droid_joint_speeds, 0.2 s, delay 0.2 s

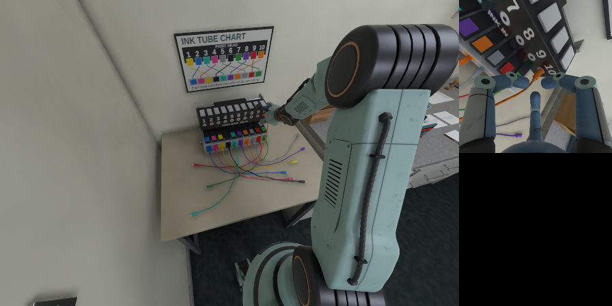R joints 18 27 110 -49 -15 100, 625 -156 1039, 75 -5 -66, 27 -89 37, 22, tips 0 -20 132, 16 10 132, -16 9 133. Torso joints 310. Base. Head -14 52. Camera 43 191 1556, 60 -15 -78, -25 -97 0

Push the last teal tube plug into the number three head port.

[-0.03, -0.26, 0.41, -0.72, -0.33, 0.27, 0.80, 0.000, 0.000, 0.000, 0.000, 0.000, 0.000, 0.000, 0.000, 0.000, 0.000, 0.000, 0.000, 0.00, 0.00, 0.00]
